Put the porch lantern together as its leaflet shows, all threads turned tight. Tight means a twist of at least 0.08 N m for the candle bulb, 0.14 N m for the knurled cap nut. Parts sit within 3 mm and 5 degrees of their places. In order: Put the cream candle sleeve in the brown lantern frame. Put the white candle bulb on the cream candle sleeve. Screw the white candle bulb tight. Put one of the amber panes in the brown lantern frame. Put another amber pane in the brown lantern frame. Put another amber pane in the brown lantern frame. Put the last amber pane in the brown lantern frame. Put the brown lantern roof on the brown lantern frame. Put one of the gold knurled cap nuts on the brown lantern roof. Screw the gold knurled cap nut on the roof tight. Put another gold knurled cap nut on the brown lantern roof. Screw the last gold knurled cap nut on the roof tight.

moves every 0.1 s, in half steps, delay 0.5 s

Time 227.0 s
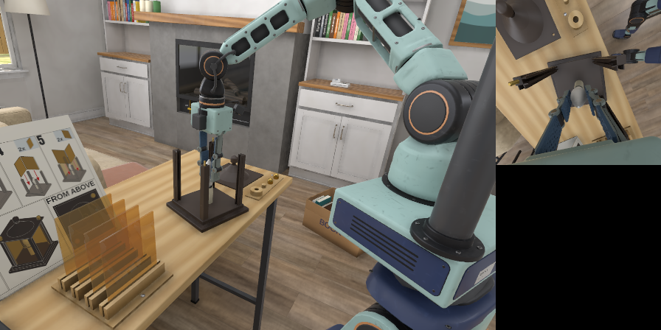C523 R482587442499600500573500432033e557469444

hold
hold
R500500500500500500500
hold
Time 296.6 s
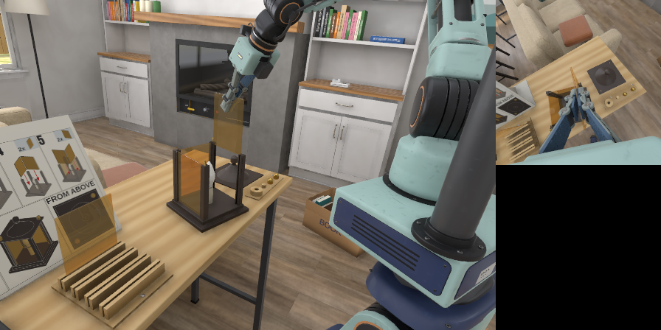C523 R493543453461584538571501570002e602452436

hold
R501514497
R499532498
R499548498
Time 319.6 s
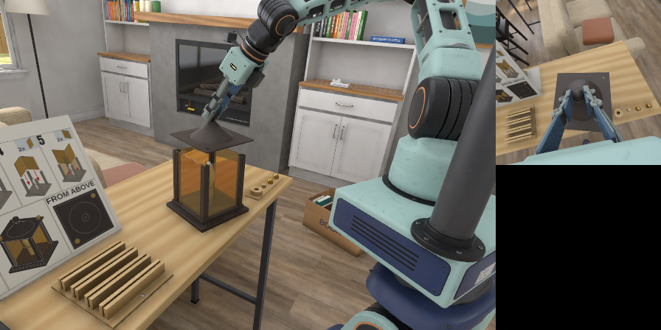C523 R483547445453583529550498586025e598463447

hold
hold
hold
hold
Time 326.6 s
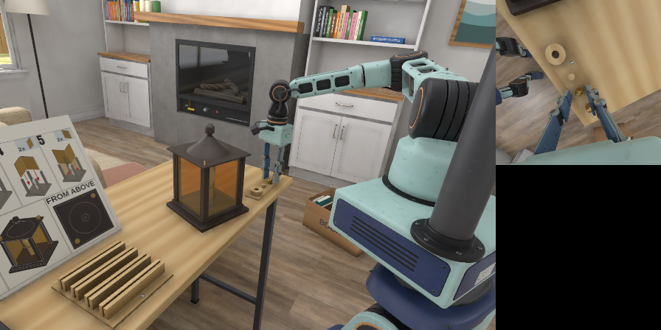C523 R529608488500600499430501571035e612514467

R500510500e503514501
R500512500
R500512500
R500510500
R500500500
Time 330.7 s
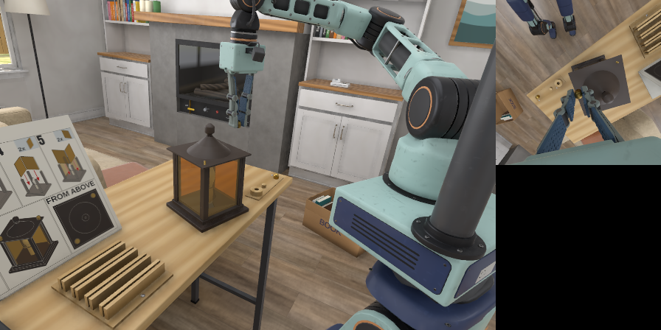C523 R498549443500600500429500429018e585491465

R478520470498474501500
R492520490501492502500
R499514498
R503508501
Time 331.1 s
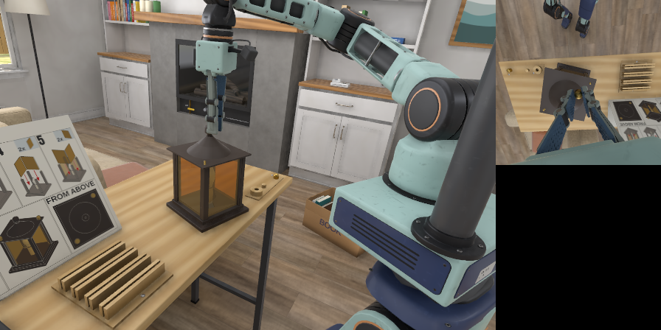C523 R485549425500600500477500403018e566493462

R501504502498500501500
R500502500
hold
hold
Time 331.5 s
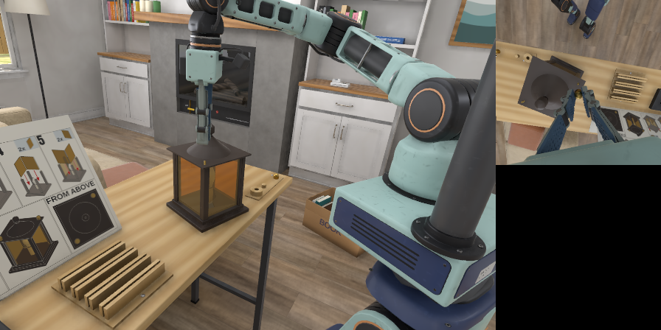C523 R481553419500600500494500400018e559495460

hold
hold
R500504500
R502510499
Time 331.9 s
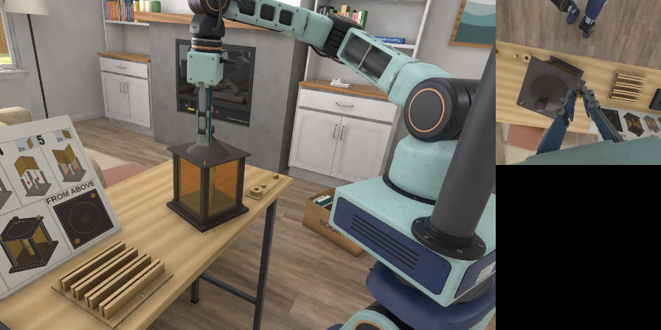C523 R481554419499600499494499400018e559496461

R502512499
R503512501
R503510501
R502510499
R504510499
R504512499
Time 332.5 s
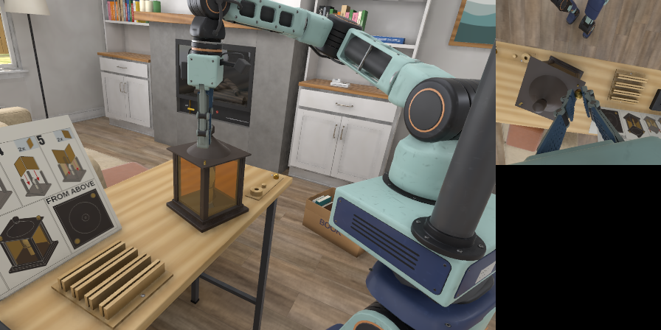C523 R482556419499600499494499400018e559497461

R502510499
R500510500
R500512500
R500512500e499510503
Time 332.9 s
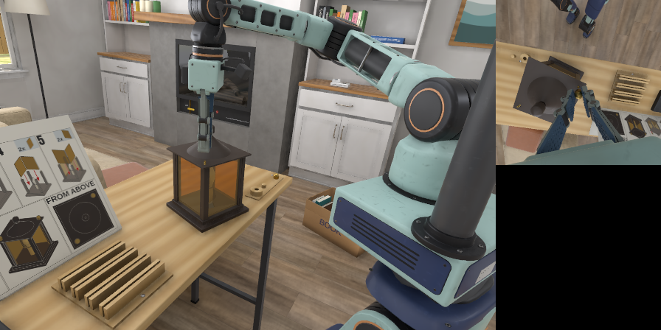C523 R482558419500600499494499400018e560498461

R500510500e499510503
R500510500e498506501
R500512500e498508501
R500512500
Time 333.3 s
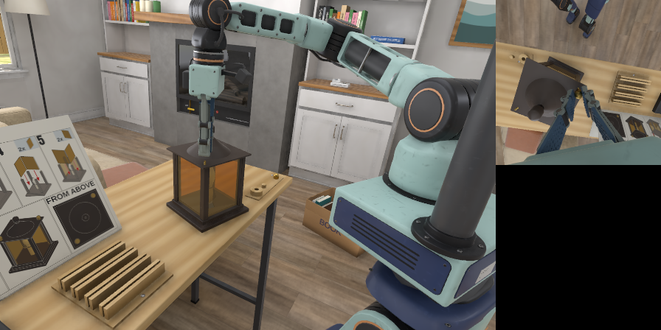C523 R482560419500600499494499400018e560499462

R500510500
R500510500
R500516500
R500500500
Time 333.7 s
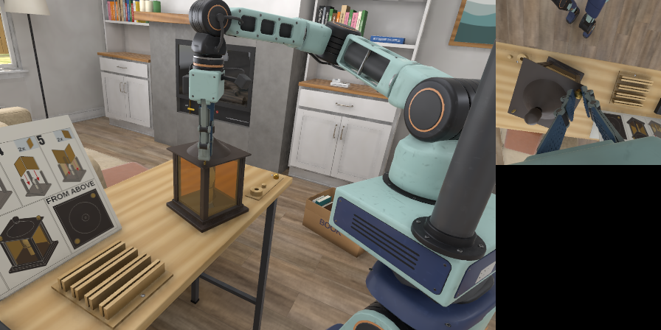C523 R482563419500600499494499400018e560500462

hold
hold
hold
hold
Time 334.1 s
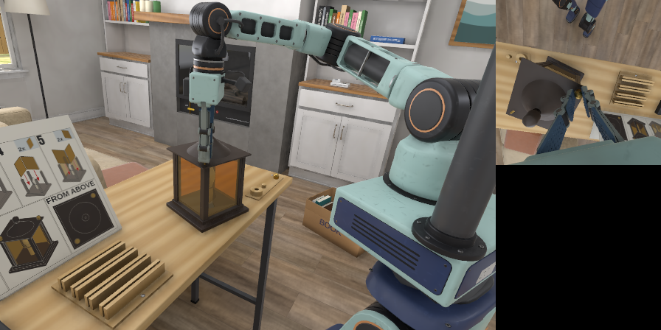C523 R482564419499600499494499400018e560501462

hold
R500500500
R499502503
R499504503
R498504501
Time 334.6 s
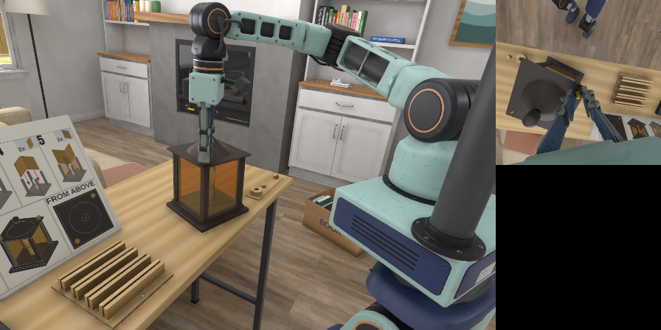C523 R482564419500600499494499400018e560501462

hold
R497504499
R499504496
hold
R499504498
R501502497
hold
R502502499
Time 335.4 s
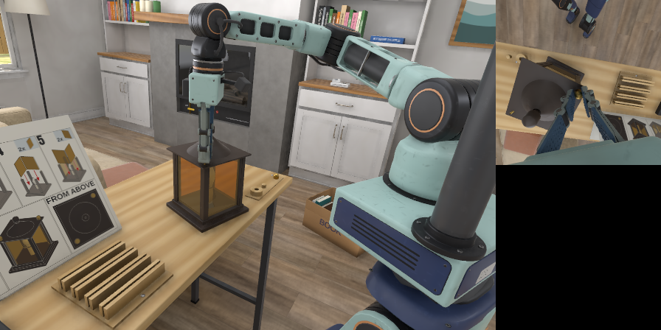C523 R482564419500600499494499400018e560501462

hold
R501504502
R501504502
R499504503
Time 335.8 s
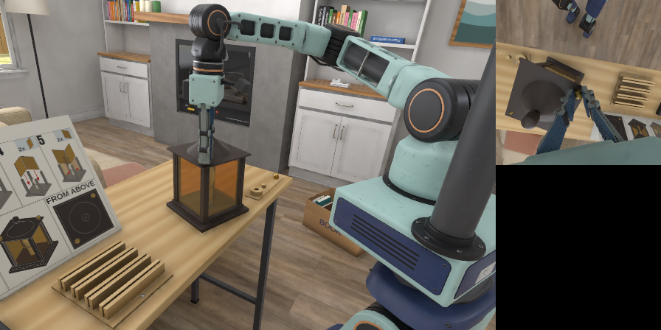C523 R483565419500600499494499400018e560501462

hold
R496504501
hold
hold
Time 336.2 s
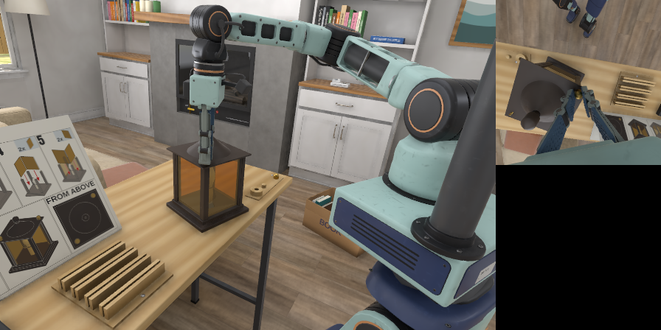C523 R483565419499600499494499400018e560502463

R497504499
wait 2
R498502501500544500500
R498502501500588500500
R498502501500602500500e502478495
R499500503500604500500
R501500502500604500500
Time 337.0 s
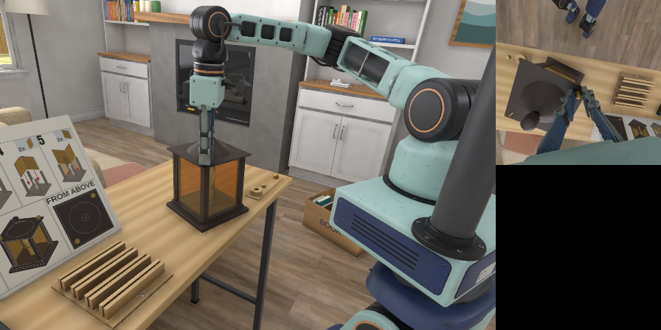C523 R483565419500600499494499400018e560502463

R501500504500604500500e508470493
R501500504500604500500
R504500505500604500500e508472493
R504500505500606500500
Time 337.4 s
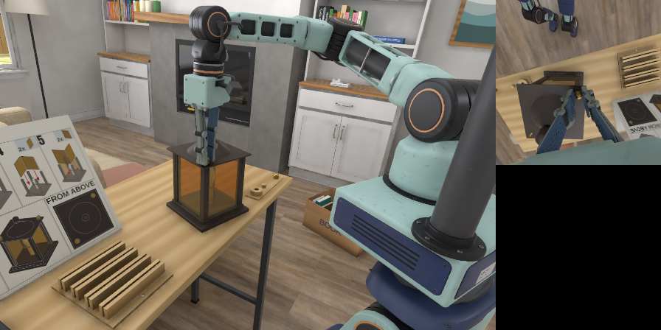C523 R483565419500600499444499417018e560498462

R506500504500606500500
R506500504502604499500e508466486
R508500504502606499500
R508500505499604498500
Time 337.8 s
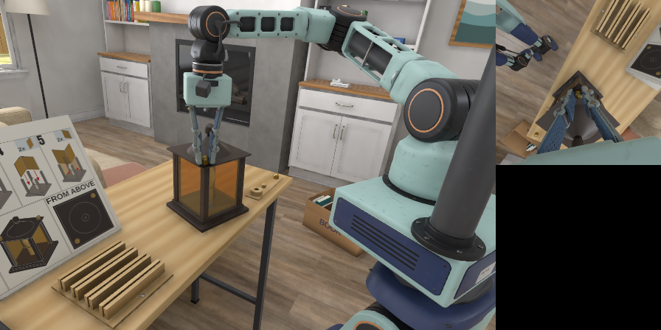C523 R482565418500600499402500481018e561491460

R508500504499604498500
R510500503501606497500e501464478
R509500501501604497500
R509500501499604498500
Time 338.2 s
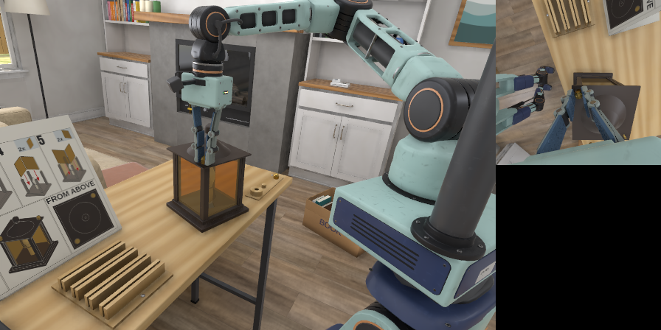C523 R482566419499600498418500557018e562484457

R509500501499606498500
R509498501499606496500
R509498501499606496504e495464468
R509498501501606497500e496464467
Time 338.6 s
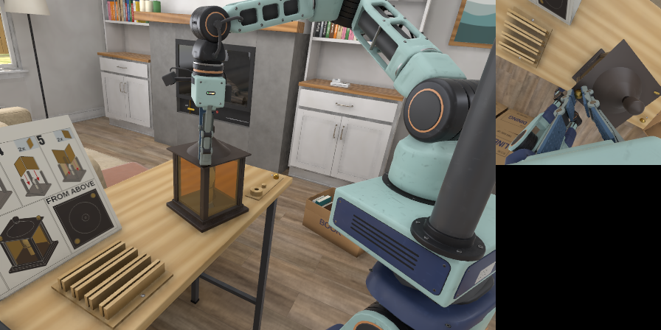C523 R482566419499600499483501599017e563476453

R509496501501604497500
R508496499499604498500
R508494499499604498500
R508494499499606498500
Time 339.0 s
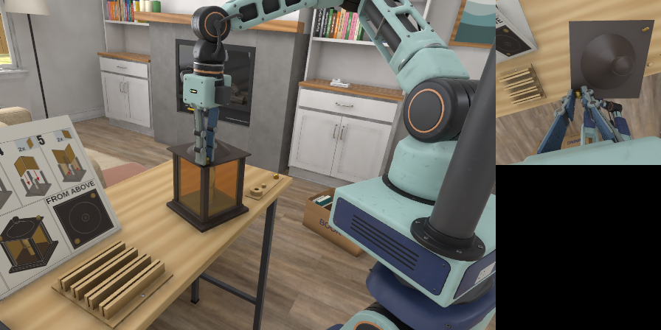C523 R482566419498600499559502581017e563467446

R508494499499598498500
R506494500501560497500
R506494500501522497500
hold
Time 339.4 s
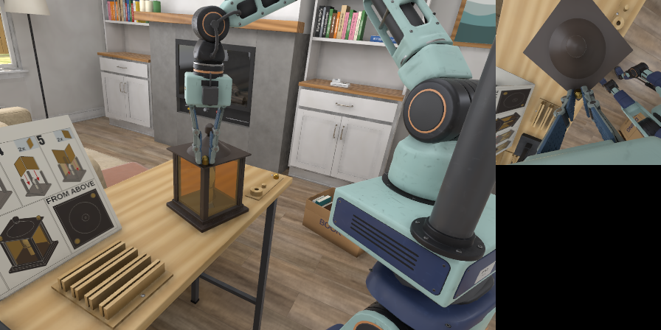C523 R482566419499600499599502514017e562460439

hold
R502498499500500500500
hold
hold
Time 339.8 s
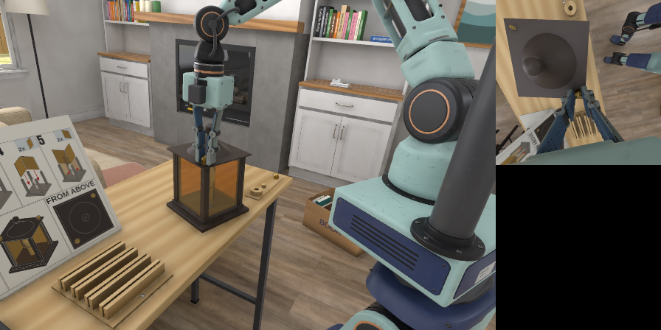C523 R482566419499600499587501451017e560454431

hold
R500500500500500500500
hold
hold
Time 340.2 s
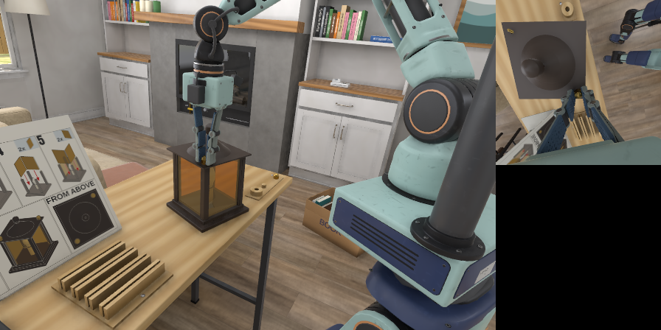C523 R482566419499600499586501449017e560454431

hold
R500500500500500500511
hold
hold
hold
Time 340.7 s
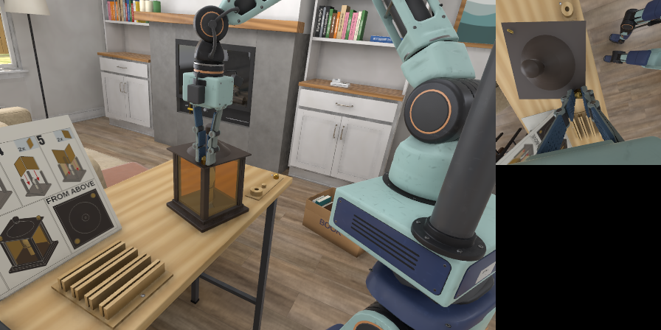C523 R482566419499600499586501449017e560454431

hold
R502498499499472498500
R504496500501430497500
R505496502502404499500
R502498499500398500500e509530541
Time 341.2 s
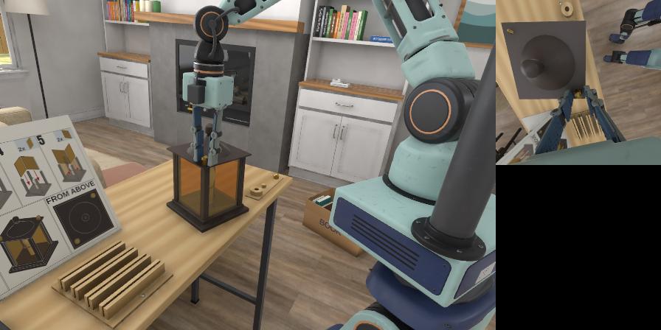C523 R482566419499600499586501449028e560454431

R500500500500398500500
R498502501500400500500
R500502500499400498500
R500500500500400500500e502540535
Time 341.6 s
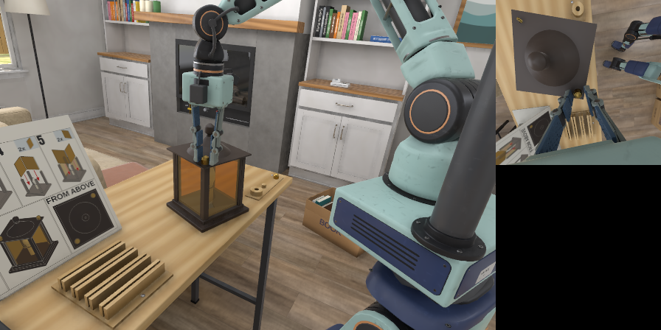C523 R482565419500600499596500472028e560456433

R500500500500398500500
R500500500500398500500
R498502501500400500500e500538528
R500502500502400499500
